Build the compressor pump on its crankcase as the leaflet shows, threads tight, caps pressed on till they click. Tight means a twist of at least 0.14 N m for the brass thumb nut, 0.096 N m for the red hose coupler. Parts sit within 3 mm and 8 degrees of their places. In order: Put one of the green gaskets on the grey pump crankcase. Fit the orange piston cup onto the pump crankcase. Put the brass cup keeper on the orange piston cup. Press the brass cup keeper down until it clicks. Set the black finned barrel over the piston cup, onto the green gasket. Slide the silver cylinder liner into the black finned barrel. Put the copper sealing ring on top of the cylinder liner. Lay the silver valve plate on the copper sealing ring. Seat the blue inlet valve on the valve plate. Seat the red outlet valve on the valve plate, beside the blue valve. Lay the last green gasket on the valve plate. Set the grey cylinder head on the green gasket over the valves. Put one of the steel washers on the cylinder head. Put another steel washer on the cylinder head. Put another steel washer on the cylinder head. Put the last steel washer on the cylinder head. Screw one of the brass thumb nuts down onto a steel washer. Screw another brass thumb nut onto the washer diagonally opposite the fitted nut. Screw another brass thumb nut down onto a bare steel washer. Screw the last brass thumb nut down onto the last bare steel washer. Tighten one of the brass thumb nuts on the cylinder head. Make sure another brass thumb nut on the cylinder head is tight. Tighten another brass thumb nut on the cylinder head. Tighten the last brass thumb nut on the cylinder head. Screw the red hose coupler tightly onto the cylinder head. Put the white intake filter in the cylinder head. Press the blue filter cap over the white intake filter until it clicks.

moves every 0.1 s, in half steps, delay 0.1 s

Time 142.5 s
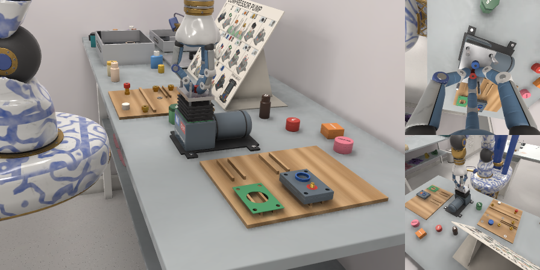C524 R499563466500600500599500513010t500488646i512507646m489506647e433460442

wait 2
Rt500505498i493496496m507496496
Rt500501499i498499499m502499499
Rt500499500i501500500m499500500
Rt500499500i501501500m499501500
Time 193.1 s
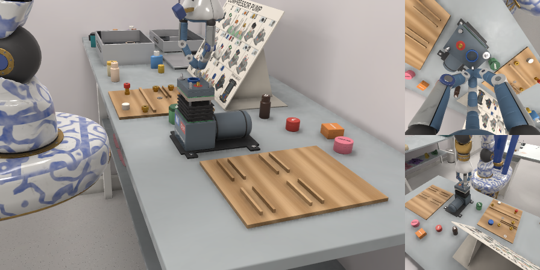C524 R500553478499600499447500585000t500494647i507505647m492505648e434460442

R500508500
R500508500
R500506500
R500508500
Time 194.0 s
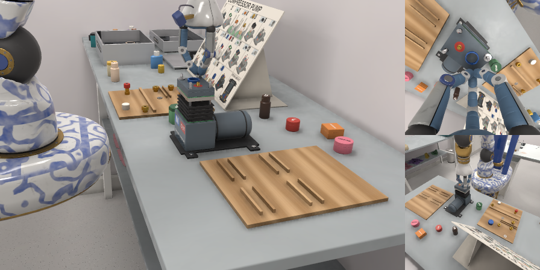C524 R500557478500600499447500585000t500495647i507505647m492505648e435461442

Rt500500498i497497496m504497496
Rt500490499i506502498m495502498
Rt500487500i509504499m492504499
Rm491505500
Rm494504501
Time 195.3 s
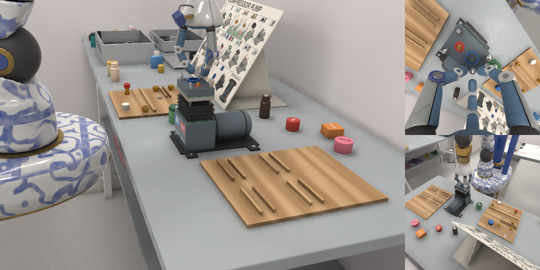C524 R500557478500600499447500585022t500481647i516509646m483510647e435461442

R488470523500494500500
R475498555500484500500
R464524580500478500500
R457536590500476500500
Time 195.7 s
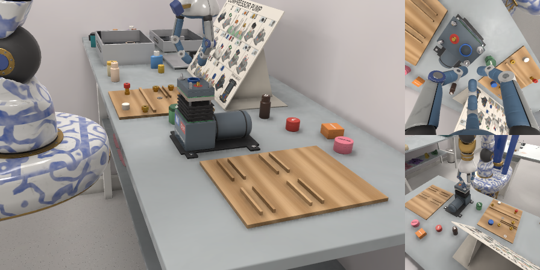C524 R498552482500600499444500583022t500481647i516509646m483510647e434460443

R457540590500474500500
R459542589503474501500
R459546589503476501500
R456548588502476499500
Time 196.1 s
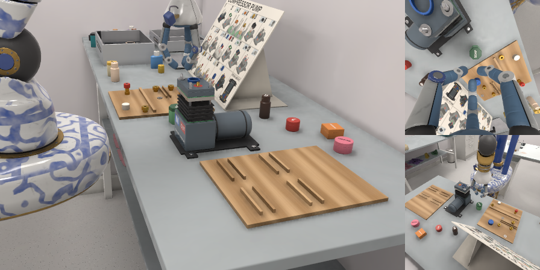C524 R488561504500600499428501569022t500481647i516509646m483510647e440463449

R458546587502476499500
R458546587502476499500
R461546584502476499500
R462542581503478501500
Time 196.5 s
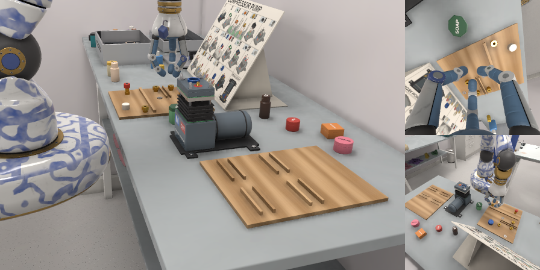C524 R478572524500600499416501555022t500481647i516509646m483510647e448468460

R467536568503482501500
R476526548502486499500
R486514528502492499500
R496506511
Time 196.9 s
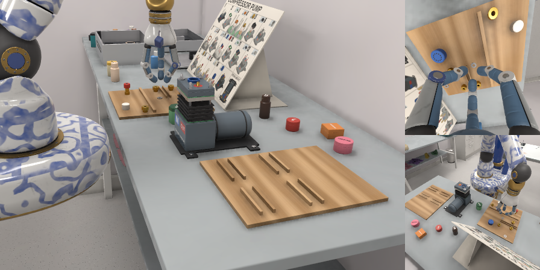C524 R471580538500600499409500542022t500481647i516509646m483510647e452475471

hold
R500498500500500500500
hold
hold
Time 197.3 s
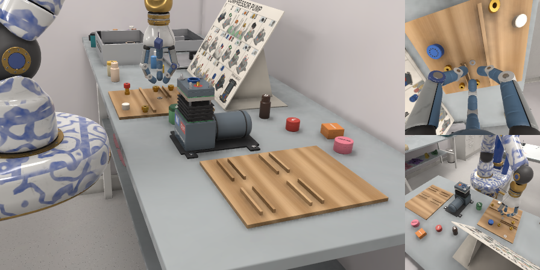C524 R470581540500600500409500541022t500481647i516509646m483510647e452476472

R501512497500506500500
R502524495500512500500
R502534495500510500500
R500542496
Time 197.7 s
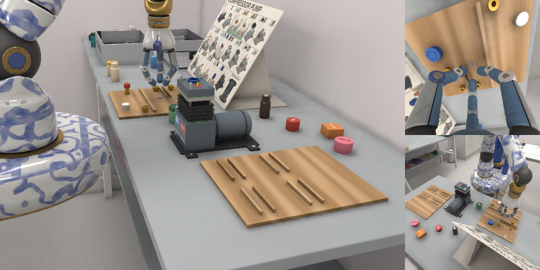C524 R470583539500600500411500545022t500481647i516509646m483510647e453476473

R501542497500502500500
R500534500
R500518500
hold
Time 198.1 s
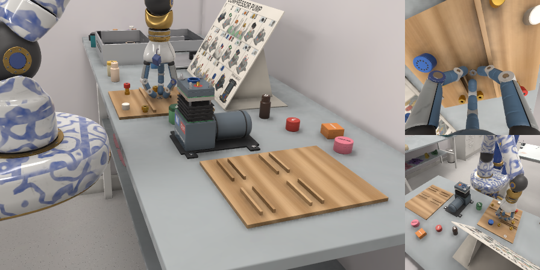C524 R470592539500600500412500547022t500481647i516509646m483510647e455480476

R500502500
Rm500499500
Rt500503500i498499500m502498500
Rt500505500i496498500m504497500
hold
Rt500506500i496498500m504497500
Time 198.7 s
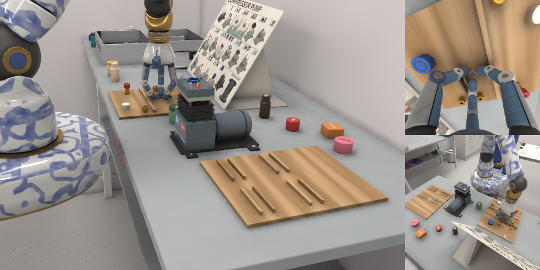C524 R470593539500600500412500547019t500482647i515509646m485509647e455480476

R498502501t500506499i496498500m505498500
Rt500507499i496498500m505498500
Rt500507499i496497500m505498500
R497500499i496497500m505497500
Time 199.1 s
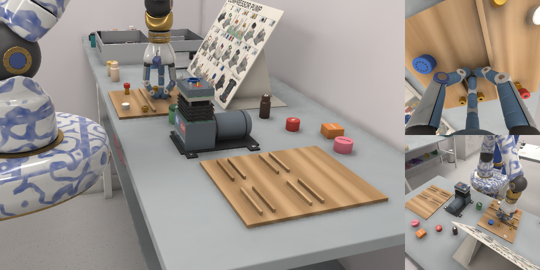C524 R471593539500600500412500547010t500487647i511507647m489506647e455480476

Rt500505500i495497500m505498500
Rt500504500i495497499m506497499
R502504499t500502499i497498498m504498498
R502504499t500505496i493496495m508496495
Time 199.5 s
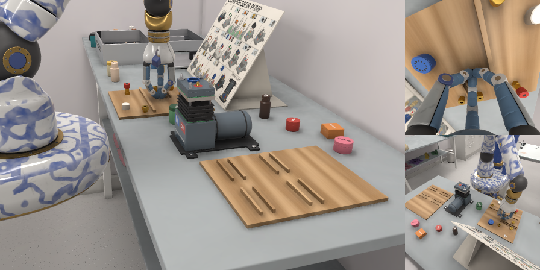C524 R470592539500600500412500547000t500493647i508504648m492504648e455479476

Rt500508494i489494492m512493492
R500502500t500509495i488493492
hold
hold
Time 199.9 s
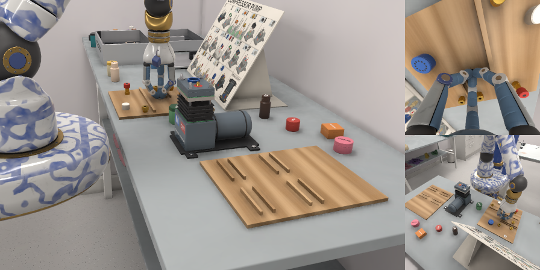C524 R470592539500600500412500547001t500492646i508504647m493504647e455480476

hold
hold
R502494499
R501486497
R499478498t500508496i489494494m511494494
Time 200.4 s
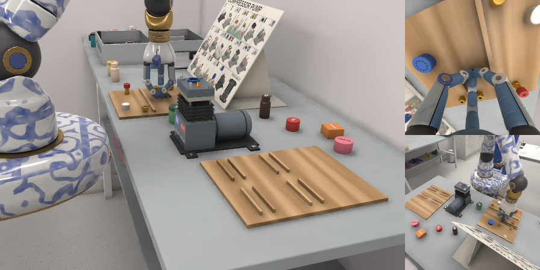C524 R470592539500600500412500547001t500492647i508504647m493504647e455479476

R500472500t500507497i491495495m509495495
R500470500
R500470500
R500480500
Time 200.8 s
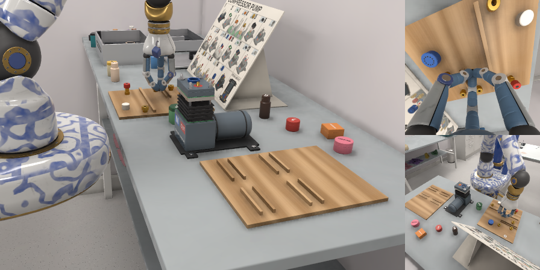C524 R470585539500600500412500547001t500492647i508504647m493504647e453477474

hold
hold
R505488482500508500500
R512474459500516500500
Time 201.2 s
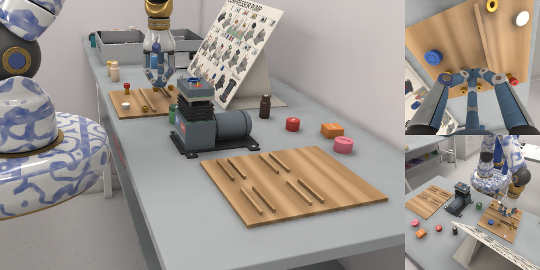C524 R470584539500600500412500547000t500492647i508504647m493504647e453476473

R518462439500524500500
R523454424500532500500
R527448415500536500500t500507496i490494494m510495494
R527446411498536501500t500508496i489494494m511494493
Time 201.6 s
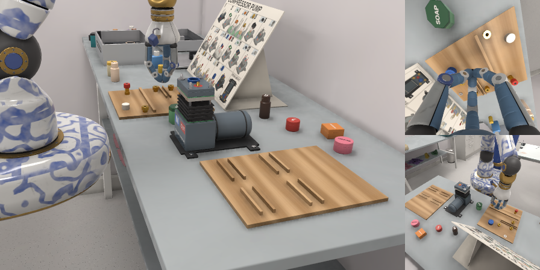C524 R475575524500600500424500565000t500492647i508504647m493504647e448469463

R527446411498536501500t500509495i488493493m512493492
R527444411498538501500
R527444411498538501500
R527446409498538501500
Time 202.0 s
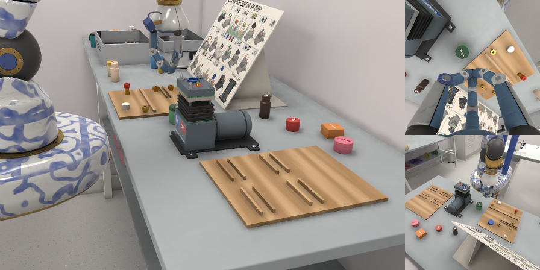C524 R481562504500600500445500584000t500493647i508504647m493504647e437462450

R528448408498538501500
R529454405498538501500
R530466403498540501500
R531476400498542501500
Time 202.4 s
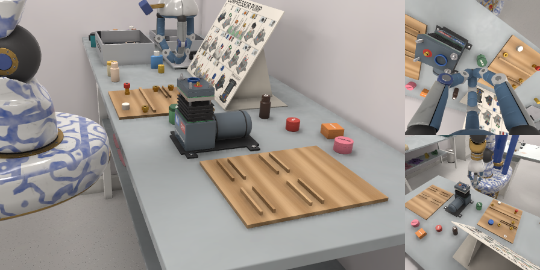C524 R488552484500600500472500596000t500493647i508504647m493504647e426459442

R530486403498540501500
R527496411498536501500
R521500431498530501500
R515500451497520499500t500508496i490494494m511494494
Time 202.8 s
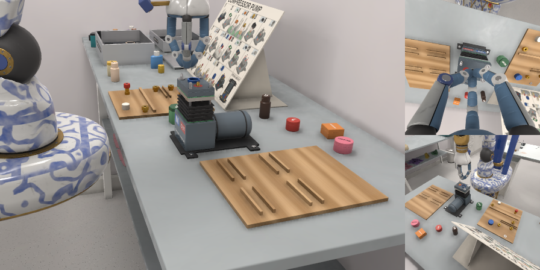C524 R494550464499600500501500600000t500493647i508504647m493504647e422458439

R508500474497510499500t500507496i491495494m510495494
Rt500506497i491495495m509495495
hold
hold
